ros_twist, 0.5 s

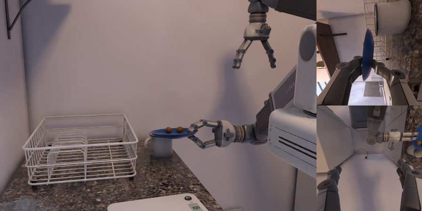R 574 63 329, 0 0 -100, 0 100 0, 126, tips 0 -75 146, 12 74 147, -12 74 147. L 499 326 103, 1 100 7, -14 7 -99, 0, tips 0 10 145, 12 -6 146, -12 -6 147. Camera -417 645 372, 96 -21 -18, -22 -98 0

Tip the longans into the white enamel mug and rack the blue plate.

right_twist: {linear: {x: 0.000, y: 0.000, z: 0.000}, angular: {x: 0.00, y: 0.00, z: 0.00}}
right_gripper: {position: 0.126}
right_thumb: {thumb_x: 0.000, thumb_y: 0.000, thumb_z: 0.000}
right_index: {index_x: 0.000, index_y: 0.000, index_z: 0.000}
right_middle: {middle_x: 0.000, middle_y: 0.000, middle_z: 0.000}
left_twist: {linear: {x: 0.005, y: -0.019, z: 0.014}, angular: {x: -0.14, y: 0.04, z: 0.02}}
left_gripper: {position: 0.000}
left_thumb: {thumb_x: 0.000, thumb_y: 0.000, thumb_z: 0.000}
left_index: {index_x: 0.000, index_y: 0.000, index_z: 0.000}
left_middle: {middle_x: 0.000, middle_y: 0.000, middle_z: 0.000}
